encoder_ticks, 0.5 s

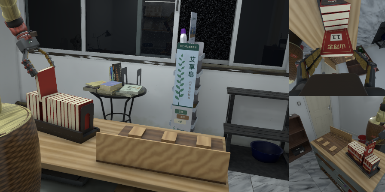R joints -24 30 23 75 -31 71 -31, 637 119 318, -3 -55 -83, 94 -29 16, 112. Torso joints 404. Base. Camera -595 -602 588, 95 15 -27, 17 -98 5
1778,2387,2314,2905,1692,2852,1700,112,404,0,0,2048

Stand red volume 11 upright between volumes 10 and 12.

1767,2463,2336,2872,1668,2823,1749,103,404,0,0,2048
